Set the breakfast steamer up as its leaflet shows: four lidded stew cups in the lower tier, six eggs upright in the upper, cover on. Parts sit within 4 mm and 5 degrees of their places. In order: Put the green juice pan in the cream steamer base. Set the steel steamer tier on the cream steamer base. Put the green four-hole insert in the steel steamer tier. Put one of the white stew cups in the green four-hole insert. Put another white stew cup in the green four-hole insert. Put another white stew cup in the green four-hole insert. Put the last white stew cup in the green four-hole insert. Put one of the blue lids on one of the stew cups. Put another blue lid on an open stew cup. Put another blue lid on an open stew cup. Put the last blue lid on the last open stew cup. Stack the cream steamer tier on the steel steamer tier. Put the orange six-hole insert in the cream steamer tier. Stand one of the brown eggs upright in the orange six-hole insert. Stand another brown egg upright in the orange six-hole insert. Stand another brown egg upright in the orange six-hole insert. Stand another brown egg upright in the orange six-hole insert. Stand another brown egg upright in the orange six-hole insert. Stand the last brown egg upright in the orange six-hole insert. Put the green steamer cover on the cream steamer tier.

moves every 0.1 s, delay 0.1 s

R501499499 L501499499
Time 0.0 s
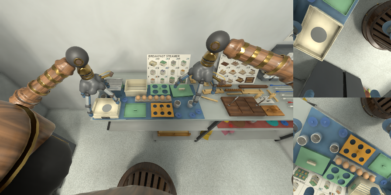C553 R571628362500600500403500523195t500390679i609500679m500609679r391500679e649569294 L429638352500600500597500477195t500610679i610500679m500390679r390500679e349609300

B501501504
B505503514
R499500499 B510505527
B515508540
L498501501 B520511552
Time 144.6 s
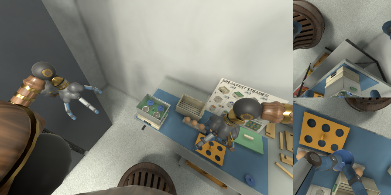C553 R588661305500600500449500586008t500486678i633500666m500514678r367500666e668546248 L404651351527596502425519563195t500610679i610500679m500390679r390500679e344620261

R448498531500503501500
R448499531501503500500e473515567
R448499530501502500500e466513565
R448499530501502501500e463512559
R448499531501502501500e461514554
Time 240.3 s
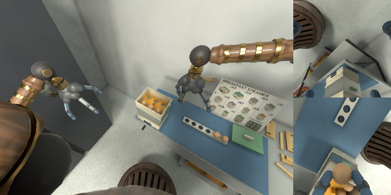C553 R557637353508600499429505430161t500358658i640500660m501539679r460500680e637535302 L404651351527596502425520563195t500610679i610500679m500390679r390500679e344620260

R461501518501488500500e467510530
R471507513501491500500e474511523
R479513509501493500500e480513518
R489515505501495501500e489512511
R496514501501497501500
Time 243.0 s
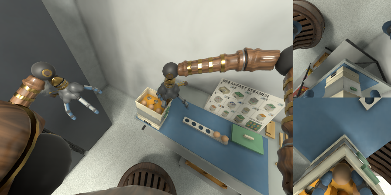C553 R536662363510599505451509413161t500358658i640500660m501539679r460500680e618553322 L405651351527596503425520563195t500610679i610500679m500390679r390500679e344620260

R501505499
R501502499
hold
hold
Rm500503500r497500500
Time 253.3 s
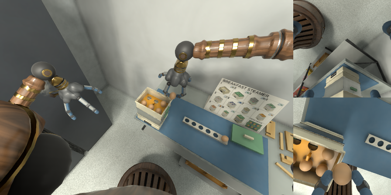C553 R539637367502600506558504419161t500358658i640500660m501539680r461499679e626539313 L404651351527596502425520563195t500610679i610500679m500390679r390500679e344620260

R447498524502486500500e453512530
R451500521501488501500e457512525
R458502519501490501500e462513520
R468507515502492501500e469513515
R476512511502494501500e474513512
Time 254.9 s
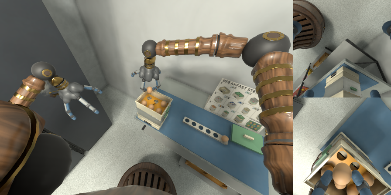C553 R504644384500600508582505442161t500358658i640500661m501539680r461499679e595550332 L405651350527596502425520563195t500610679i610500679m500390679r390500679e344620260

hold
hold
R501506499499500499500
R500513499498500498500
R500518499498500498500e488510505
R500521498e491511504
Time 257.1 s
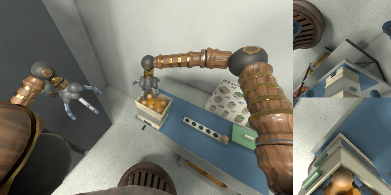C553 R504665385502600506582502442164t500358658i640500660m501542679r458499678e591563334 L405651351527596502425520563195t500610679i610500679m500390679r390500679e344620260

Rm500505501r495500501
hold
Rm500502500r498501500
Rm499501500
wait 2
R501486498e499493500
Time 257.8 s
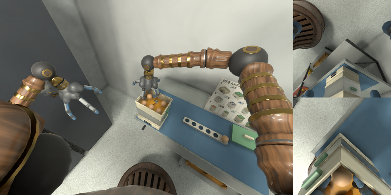C553 R504665385502600506582502442169t500358658i640500660m500547679r453500679e591563334 L405651350527596503425520563195t500610679i610500679m500390679r390500679e344620260

R503472497500501500500e501484499
R511461494499505500500e510476495
R522457488499508501500e523475490
R537462482499510501500e537477484
R550472476498512502500e546480478
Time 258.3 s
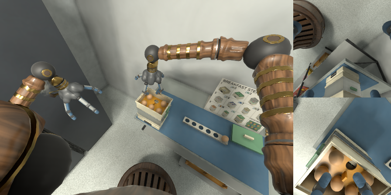C553 R513647380502600506575502434169t500358658i640500660m500547679r453500679e602550329 L405651350527596503425520563195t500610679i610500679m500390679r390500679e345620260

R557482472498514502500e551484473
R559489471498515502500e552489469
R559495471498516502500e548491467
R559498470497516502500e548494463
R559500470497517502500e546496460
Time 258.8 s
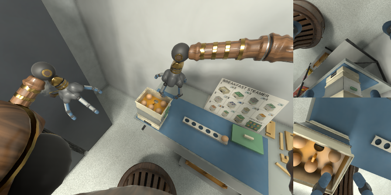C553 R540641366499600504556504417169t500358658i640500661m500547679r453500679e625543315 L405651351527596503425520563195t500610679i610500679m500390679r390500679e344620260

R560501471498518502500e546497455
R560502470499518502500e542496452
R559503470499518502500e540498449
R559505470498518502500e537502447
R559507471499518503500e532502445
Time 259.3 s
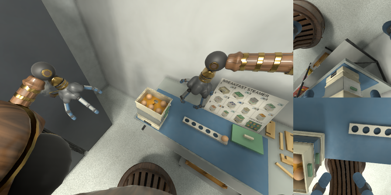C553 R572642350495600503525504403169t500358658i640500661m500547679r453500679e650540288 L404651351527596503425520563195t500610679i610500679m500390679r390500679e344620260

R558509471499519503500e529500442
R558510471499519502500e526503441
R558512471500518502500e521506442
R557514471500518502500e517507443
R556518471500518502500e513509445
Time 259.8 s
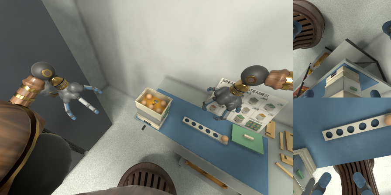C553 R606649333491599505485504401169t500358658i640500661m500547679r453500679e667543248 L404651351527596503425520563195t500610679i610500679m500390679r390500679e344620261

R554521473501517502500e510511447
R553525473501517502500e507514451
R551529474501517501500e505518456
R547536476501516501500e503523464
R542541478501514501500e502526471
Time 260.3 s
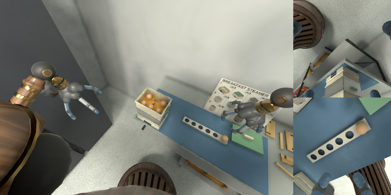C553 R632662321489599510457504410169t500358658i640500660m500547679r453500679e670549226 L404650351527596503425520563195t500610679i610500679m500390679r390500679e344620261

R535547482501513501500e502529477
R527549486501512500500
R517546490501510500500
R509539494501508499500
R504530497501505499500
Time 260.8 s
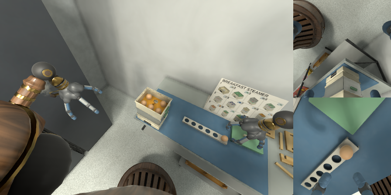C553 R647688313489598514438504422169t500358658i640500661m500547679r453500679e670566214 L404651351527596503425519563195t500610679i610500679m500390679r390500679e343620261

R500522499501503499500
R499511499501502499500
hold
R500499499
hold
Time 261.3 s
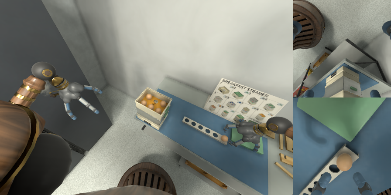C553 R648696313490598515435505425169t500358658i640500661m500547679r453500679e670574213 L404651351527596503425520563195t500610679i610500679m500390679r390500679e344620261

hold
hold
R499499500
R498499500
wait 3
R500508499e500504507
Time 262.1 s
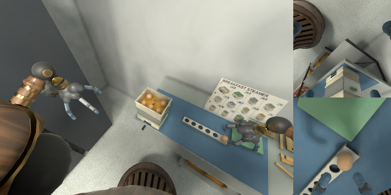C553 R648696313490598515435505425169t500358658i640500661m500547679r453500679e670574214 L404651351527596503425520563195t500610679i610500679m500390679r390500679e344620261

R500517499
R500519500
R500517499
R500513499
R500509499
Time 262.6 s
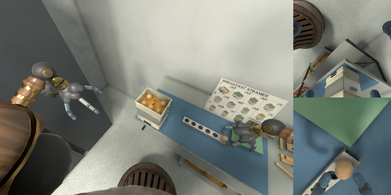C553 R648705313490598515435505424169t500358658i640500661m500547679r453500679e670580216 L404651351527596503425520563195t500610679i610500679m500390679r390500679e344620261

R499504499
hold
hold
hold
Rm500497501r503500501
hold
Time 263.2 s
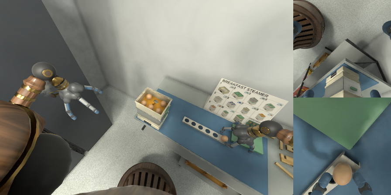C553 R648707313490598515435505425169t500358658i640500661m500547679r453500679e670581216 L404651351527596503425520563195t500610679i610500679m500390679r390500679e344620261

hold
Rm500496500r503500500
Rm500495499r504500500
Rm500495499r504500500
Rm500494499r504500500
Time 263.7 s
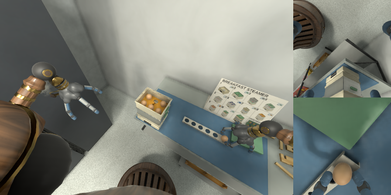C553 R648707313490598515435505425164t500358658i640500661m500542680r458500680e670581216 L404651351527596503425520563195t500610679i610500679m500390679r390500679e344620261

Rm499494498r505501499
Rm499494498r506502498
Rm498494498r506503498
Rm497494498
Rm496494498r506504498
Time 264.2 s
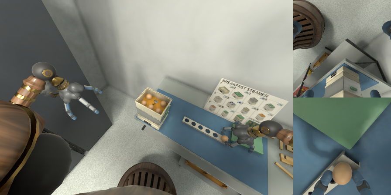C553 R648707313490598515435505425162t500358658i640500661m501540679r460499679e670581216 L404651351527596503425520563195t500610679i610500679m500390679r390500679e344620261

R500498499
R500489499
R500477499m496494498
R498464500
R494454501e502467499
R489446504500499500500r506505498
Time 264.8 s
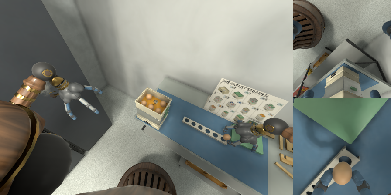C553 R648698313491598515434506425162t500358658i640500661m501540679r461499679e670575214 L404651351527596503425520563195t500610679i610500679m500390679r390500679e343620261

R482442508
R474444511499499500500
R467448514499498500500e499466519
R460453517500498500500
R456458520500498500500
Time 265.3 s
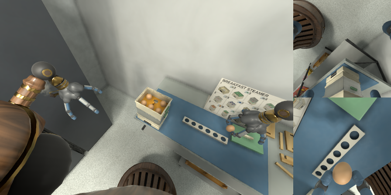C553 R637667318492599515436506424162t500358658i640500660m501540679r461499679e670554217 L404650351527596503425520563195t500610679i610500679m500390679r390500679e343620262

R452464521500498500500e498480536
R449469522e496481543
R447473523500499500500
R445477524500498499500
R444481524e489493557
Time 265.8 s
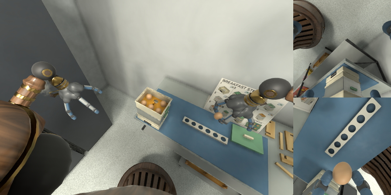C553 R611649331493599515438507422162t500358658i640500660m501540679r461499679e669543238 L404650351527596503425519563195t500610679i610500679m500390679r390500679e344620261

R444484524500498500500e485493558
R444486524501498500500e481495559
R443488525501498500500e477497560
R443490525501498500500e473500560
R443492525500498500500e469501559
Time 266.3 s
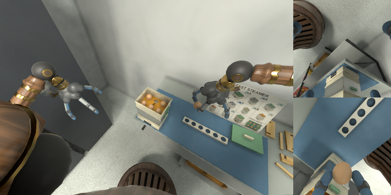C553 R580640345494599515440509420162t500358658i640500661m501540679r461499679e660539270 L404651351527596503425519563195t500610679i610500679m500390679r390500679e344620261

R443493525501498500500e465502557
R443495525e460502555
R444496524501499500500e458502551
R445497523501499500500e457505547
R449499521501499500500e459508541
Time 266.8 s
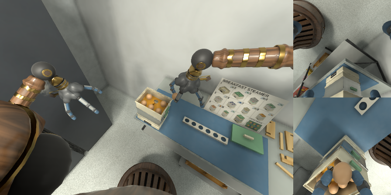C553 R548637359495599515442510419162t500358658i640500661m501540679r461499679e640539300 L404651351527596502425520563195t500610679i610500679m500390679r390500679e344620261

R456502519501499500500e461509535
R465507515501499500500e468510527
R474512511e476511520
R485515506
R494514502
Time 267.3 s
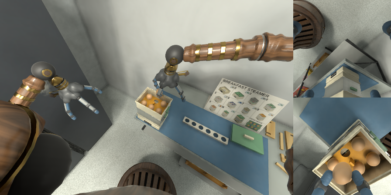C553 R526640370496599515444510418162t500358658i640500661m501540679r461499679e621543318 L405651351527596502425520563195t500610679i610500679m500390679r390500679e344620260

R499508499
hold
R501499499
hold
hold
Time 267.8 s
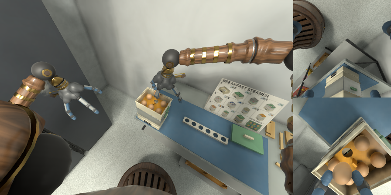C553 R524645371496599516444511418162t500358658i640500661m501540679r461499679e619546320 L405651351527596503425520563195t500610679i610500679m500390679r390500679e344620260

hold
R502499498
hold
hold
R501499498
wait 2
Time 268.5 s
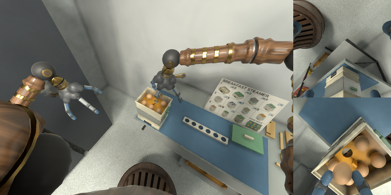C553 R524645371496599516444511418162t500358658i640500660m501540679r461499679e619546320 L405651351527596503425520563195t500610679i610500679m500390679r390500679e344620260

R501505499500499501500
R502512499500498502500
R502519499
R501522498e500515503
R500522498501500501500e499513503
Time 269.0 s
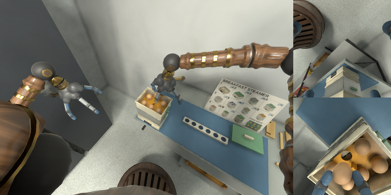C553 R524651371494599515445509417162t500358658i640500661m501540679r461499679e621551320 L405651351527596503425520563195t500610679i610500679m500390679r390500679e344620261

R501522498e498513503
R501520499e498514503
R501517499e497512503
R501513498
R501510498500500500500
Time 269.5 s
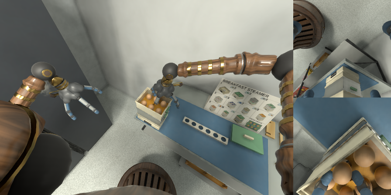C553 R524663371493598516445509417162t500358658i640500661m501540679r461499679e620557321 L405651351527596503425520563195t500610679i610500679m500390679r390500679e344620260

R501507498
R501505498
R501503498
hold
hold
Rm500503500r497500500
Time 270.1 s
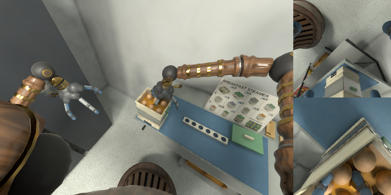C553 R524665371493598516445509417162t500358658i640500661m501540679r460499679e620560322 L405651351527596503425520563195t500610679i610500679m500390679r390500679e344620261

Rm500503499
Rr497500499
Rm500503500r497501500
Rm500503501r496501500
Rr498501501
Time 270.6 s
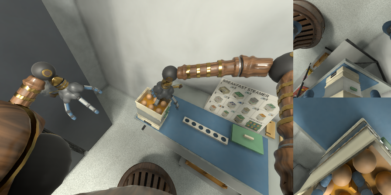C553 R524666371493598516445509417166t500358658i640500661m501544679r456500679e620560322 L405651351527596502425520563195t500610679i610500679m500390679r390500679e344620260

Rm500502500r498500500
Rm499502500
hold
Rr499500500
Rm500501500
hold
R501497499
R501486499
R501474498
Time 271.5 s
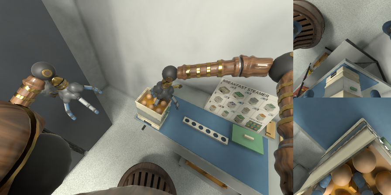C553 R524665371493598516445509417169t500358658i640500661m500547679r453500679e620559321 L405651351527596503425520563195t500610679i610500679m500390679r390500679e344620260

R505464497500501500500e504478495
R511461496500502500500e508474491
R516469494499502500500e511480489
R518480493
R513490495499501500500
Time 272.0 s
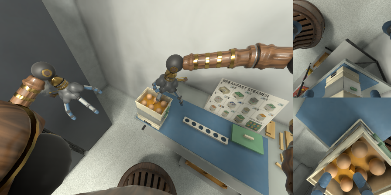C553 R528649369493598516443509418169t500358658i640500660m500547679r453500679e624548317 L405650351527596503425520563195t500610679i610500679m500390679r390500679e344620261

hold
hold
hold
hold
hold
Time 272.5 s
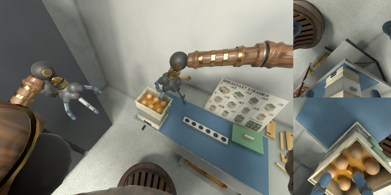C553 R531646368494599515442509419169t500358658i640500661m500547679r453500679e626547315 L404650351527596502425520563195t500610679i610500679m500390679r390500679e344620260

R512492495500501500500t500522515i491500504m500495500r506500500
R523486492500502500500t500527518i485500508
R537489487500503500500t500528517i487500508m500495500r506500500e526489476
R548496482499504500500t500520508i488500508m500494500r506500500e532491469
R556499480499505499500t500518503i488500508m500495500e536494463
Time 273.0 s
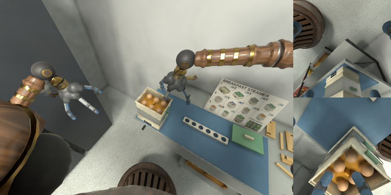C553 R540643365494599515440509420139t500384676i628500667m500542679r459500679e634544308 L405651351527596502425520563195t500610679i610500679m500390679r390500679e344620260

R560499479498505499500t500517501i487500509m500496500e535495459
R562499478498506499500t500516500i488500507e534495455
R561500478498507499500t500516500i487500505e532496453
R561500479498507499500t500517500i486500502e528496453
R561501479498507499500t500517500i489500501e525495452
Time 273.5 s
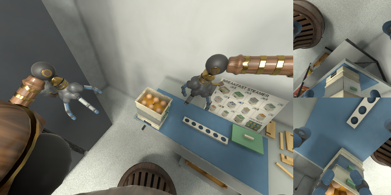C553 R572642354497599514432508427105t500412679i610500678m500537679r463500679e653540284 L404650351527596503425520563195t500610679i610500679m500390679r390500679e344620261

R561502478497507500500t500514500i489500500e521496453
R561503478497508500500t500511500i489500500e518499454
R561504479498508499500t500512500i490500500e515499455
R561505479498508499500t500512500i490500500e512500457
R561506479498508499500t500513500i490500500e510501459
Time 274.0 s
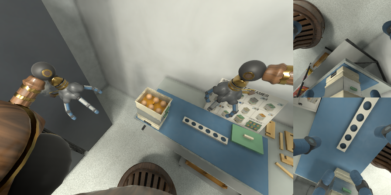C553 R605644342498599510422505437083t500435679i591500679m500537679r463500679e664539256 L404651351527596503425520563195t500610679i610500679m500390679r390500679e344620261

R560508479498508499500t500513500i490500500e508503462
R560510479498508499500t500513500i489500500e506505466
R559511479498508499500t500513500i489500500e505507468
R559514479498508500500t500511500i489500500e504508472
R558517479498508500500i489500500e503511477
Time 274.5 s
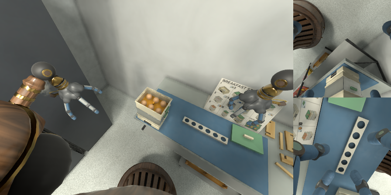C553 R638649331500600506414503450062t500456679i575500679m500537679r463500679e668541234 L404651351527596503425520563195t500610679i610500679m500390679r390500679e344620261

R557521480498507499500i488500500e503513481
R555525480498507499500i488500500e503516486
R552530482498507499500i488500500e504522488
R548536483499506499500i487500500e504527492
R541542485499506499500i487500500e503527498
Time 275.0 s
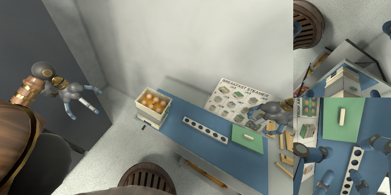C553 R669662320499600502408500462055t500463679i558500679m500537679r463500679e670550223 L404651351527596503425520563195t500610679i610500679m500390679r390500679e344620261

R532545488499505499500i487500500e502528503
R521543493499504499500i487500500 Le499499501
R511537496499503499500t500503498i497500498m500495498r504500498
R505529498500503498500t500501500i494500500m500499500r500500499
R500523499i497500500r499500500
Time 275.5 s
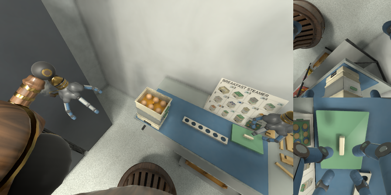C553 R685685314499600500405499470053t500463679i540500679m500536679r464500679e671565224 L404650351527596503425519563195t500610679i610500679m500390679r390500679e343620261

R499511500m500502501r498500501
R498502500500500500500t500499500
hold
Ri499500500
hold
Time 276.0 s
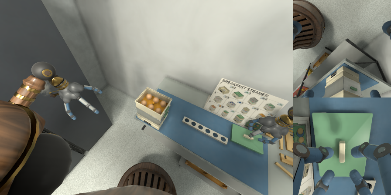C553 R686691314500600500404500472054t500463679i537500679m500536679r463500679e671569225 L404651351527596503425519563195t500610679i610500679m500390679r390500679e343620261

hold
hold
R498499500
hold
hold
hold
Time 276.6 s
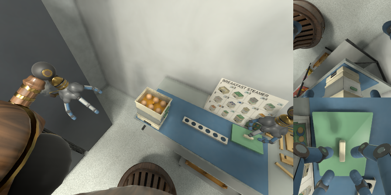C553 R685691315500600500404500472054t500463679i537500679m500536679r463500679e671569225 L404651351527596503425520563195t500610679i610500679m500390679r390500679e343620261

R499511499
R499524499
R499529499
R500526499e499516508
R500520499
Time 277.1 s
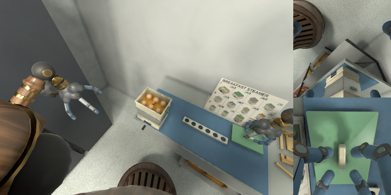C553 R685701315499600500404499472054t500463679i537500679m500536679r463500679e671576226 L404650351527596503425520563195t500610679i610500679m500390679r390500679e343620261

R499512499
R499505499
hold
hold
hold
Rt500506500i494500500m500494500r506500500
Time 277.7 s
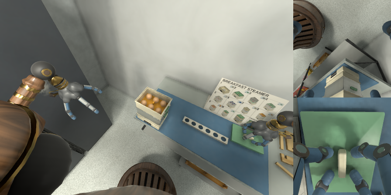C553 R685706315500600500404500472054t500463679i537500679m500536679r463500679e671579228 L404650351527596503425520563195t500610679i610500679m500390679r390500679e343620261

Rt500512500i488500500m500489500r511500500
Rt500513500i487500500m500487500r512500500
Rt500511500i488500500m500488500r512500500
Rt500504498i493500497m500493497r507500497
Rt500509495i486500493m500487493r513500493
